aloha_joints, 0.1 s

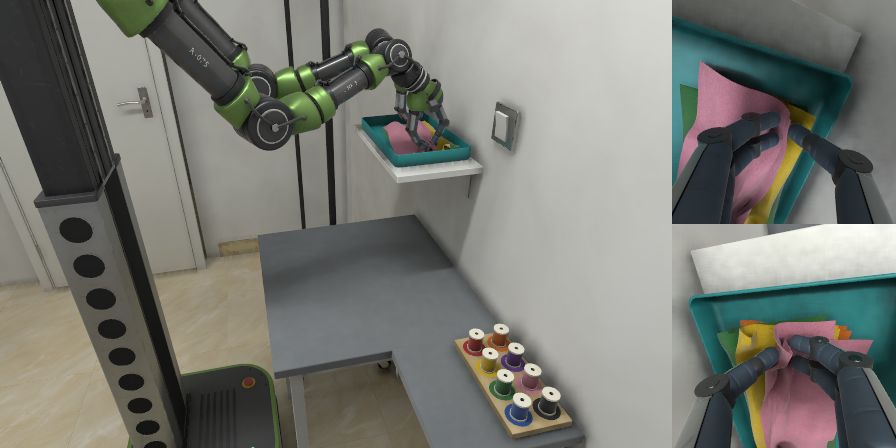R joints -22 32 78 -19 -63 -156, 716 -10 383, 17 0 -98, -98 1 -17, 11, tips 0 -14 145, 12 14 146, -12 14 146. L joints -5 31 80 -12 -61 -163, 752 189 385, 19 0 -98, 96 19 19, 7, tips 0 13 144, 12 -12 146, -12 -12 146. Torso joints 844. Base. Camera 263 -1042 777, 17 85 -50, 98 -21 -3
[-0.080, 0.536, 1.394, -0.205, -1.059, -2.843, 0.06, 0.000, 0.013, 0.144, 0.012, -0.012, 0.146, -0.012, -0.012, 0.146, -0.383, 0.552, 1.368, -0.335, -1.106, -2.725, 0.08, 0.000, -0.014, 0.145, 0.012, 0.014, 0.146, -0.012, 0.014, 0.146, 0.844, 0.000, 0.000, 0.000]

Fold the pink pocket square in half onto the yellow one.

[-0.080, 0.495, 1.437, -0.216, -0.983, -2.826, 0.16, 0.000, 0.019, 0.145, 0.012, -0.018, 0.146, -0.012, -0.018, 0.147, -0.378, 0.569, 1.341, -0.338, -1.079, -2.721, 0.19, 0.000, -0.020, 0.146, 0.012, 0.018, 0.147, -0.012, 0.019, 0.147, 0.844, 0.000, 0.000, 0.000]
